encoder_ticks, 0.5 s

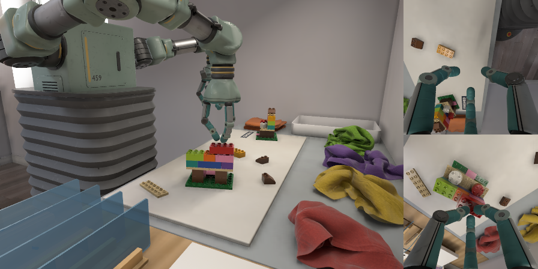R joints 104 9 -110 89 -101 87 -148, 497 8 149, 0 0 -100, 95 31 0, 11, tips 0 -11 147, 13 8 147, -12 7 147. L joints 113 63 -108 134 -113 102 -112, 350 280 190, 0 0 -100, -86 -50 0, 47, tips 0 31 147, 27 -16 146, -28 -16 147. Torso joints 358. Base. Camera 758 -608 317, -45 86 -24, 89 46 0
3233,2150,796,3060,904,3035,363,11,0,-11,147,13,8,147,-12,7,147,3333,2762,823,3578,767,3212,774,47,0,31,147,27,-16,146,-28,-16,147,358,0,0,2048

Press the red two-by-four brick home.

3225,2149,793,3061,899,3028,368,0,0,-4,147,5,3,147,-4,2,147,3333,2762,823,3578,767,3212,774,47,0,30,147,28,-16,146,-28,-16,147,358,0,0,2048
